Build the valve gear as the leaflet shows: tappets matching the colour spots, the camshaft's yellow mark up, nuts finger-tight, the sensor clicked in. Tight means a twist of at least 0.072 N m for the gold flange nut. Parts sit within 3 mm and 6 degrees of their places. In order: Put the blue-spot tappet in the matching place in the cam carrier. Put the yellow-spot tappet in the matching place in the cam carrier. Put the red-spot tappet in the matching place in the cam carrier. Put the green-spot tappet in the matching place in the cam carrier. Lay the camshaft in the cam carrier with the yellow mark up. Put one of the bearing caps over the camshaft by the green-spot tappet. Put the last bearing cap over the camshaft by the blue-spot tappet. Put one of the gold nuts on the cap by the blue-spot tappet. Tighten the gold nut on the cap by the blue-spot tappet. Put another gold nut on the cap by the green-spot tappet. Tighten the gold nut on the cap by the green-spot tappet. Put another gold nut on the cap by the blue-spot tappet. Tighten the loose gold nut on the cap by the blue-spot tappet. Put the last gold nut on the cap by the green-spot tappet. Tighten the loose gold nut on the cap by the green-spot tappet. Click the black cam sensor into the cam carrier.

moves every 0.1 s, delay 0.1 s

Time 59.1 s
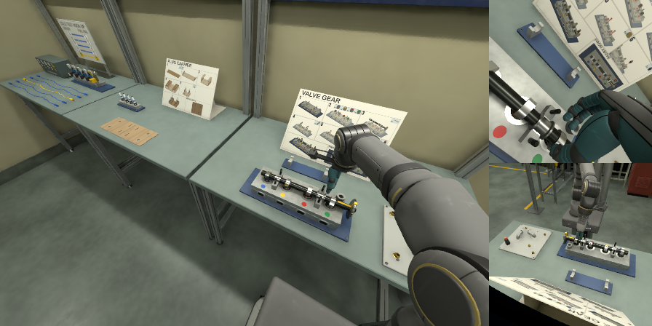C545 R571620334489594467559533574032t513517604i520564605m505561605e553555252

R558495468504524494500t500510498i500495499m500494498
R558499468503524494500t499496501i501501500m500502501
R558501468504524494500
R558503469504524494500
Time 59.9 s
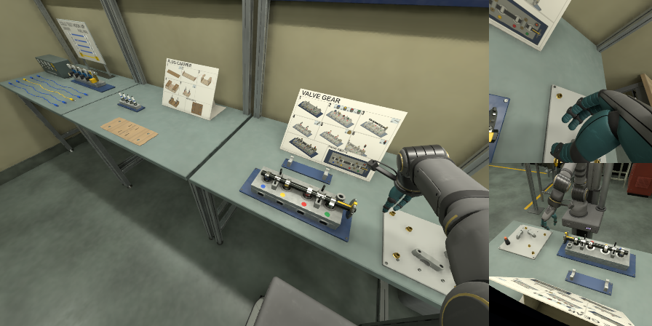C545 R607620314487598482592518534029t512519604i520560605m505560605e553553244

R556512469504523493500
R556514470504523494500
R556515470504523494500
R556518470504524494500
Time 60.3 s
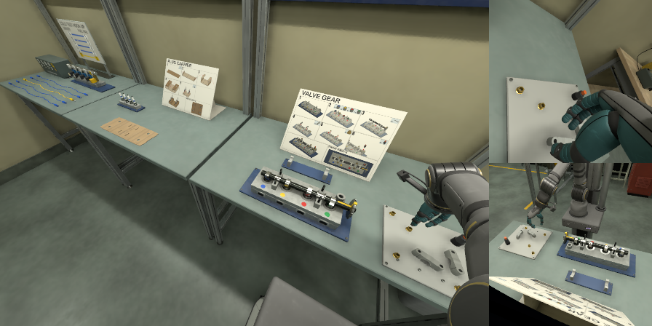C545 R625623305490599490599511509029t512519604i520560605m505560605e556554245

R555520470504524493500
R553523470503524493500
R550525472503523494500e527511514
R541527477503520495500
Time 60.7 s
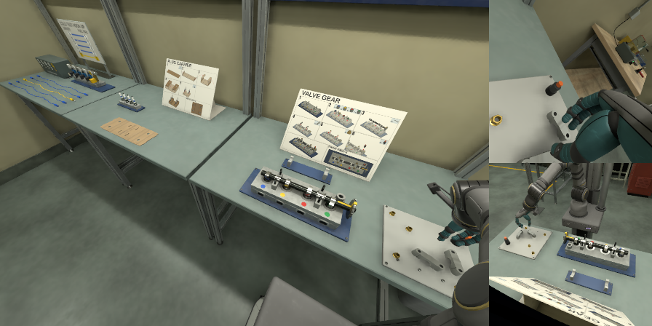C545 R643630295495600496598504483029t512519604i520560605m505560605e563556250

R532527483503516495500
R519520490502510497500
R509511495501505498500
hold
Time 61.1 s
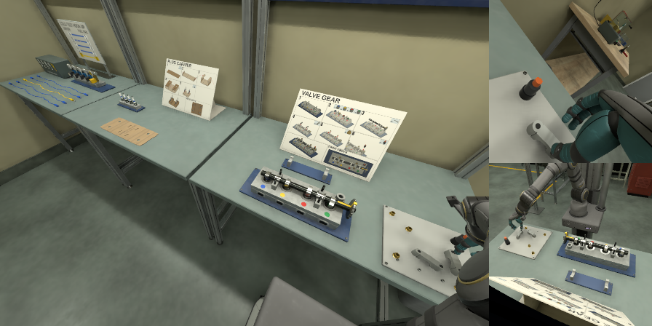C545 R655638289499600499593500464029t512519604i520560605m505560605e570560254

hold
hold
hold
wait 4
R500511500
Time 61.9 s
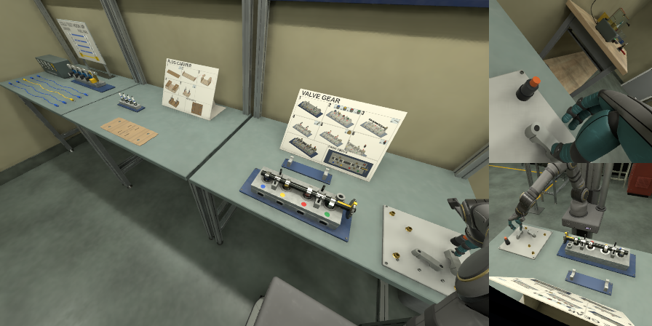C545 R655639288500600500593500463029t512519604i520560605m505560605e571560254

R499522500t500503500i500498500m500497500
R499528500t500505500i500496500m500495500
R500525500m500495500
R500516500t500505500i500496500m500495500
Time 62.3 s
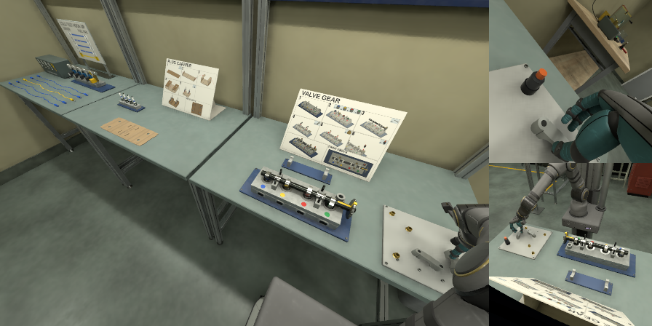C545 R655645288500600500593500463023t513522604i520557605m505557605e572561256

R500508500t500504500i500496500m500495500
Rt500504500i500496500m500495500
Rt500499500i500496500m500499500
hold
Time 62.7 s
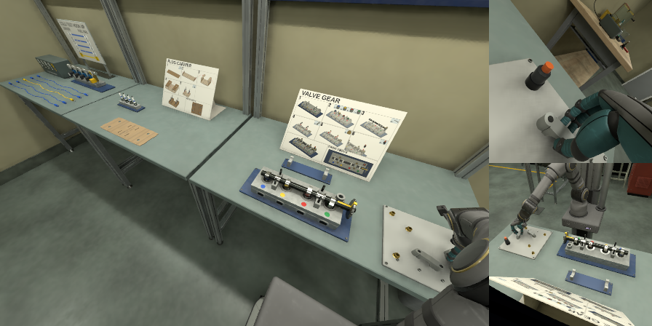C545 R655648288500600500593500463016t513525605i520554605m505553606e573562257

Rt501507498i499498499m500496498
Rt501514496i499497499m500493497
Rt502518494i499495498m500491496
Ri499494498
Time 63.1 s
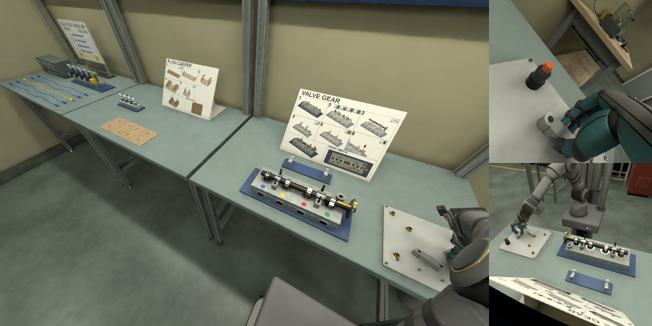C545 R655648288500600500593500463014t513526604i520552605m506552605e573562257

Rt501515495
R499495501i499493498
R495486503
R486475508
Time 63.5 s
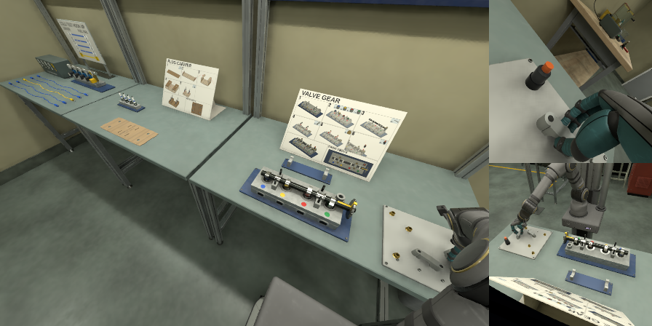C545 R655648288500600500593500463013t513526604i520552605m506552605e573562257

R475467513500501500500
R463464520500502500500
R453464525
R447467529500503500500
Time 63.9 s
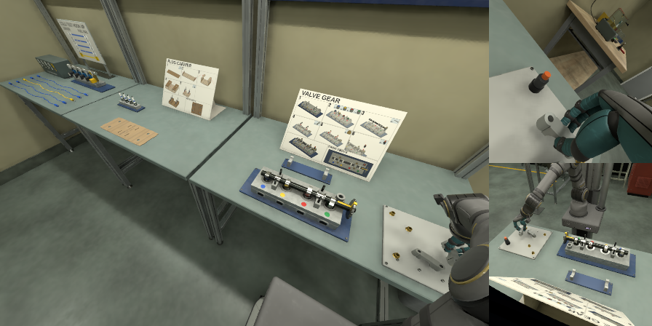C545 R647638293500600500592500462013t513526604i520552605m506552605e568559254

R444469530
R442473531500503501500
R441475532499503501500
R440477532499503501500
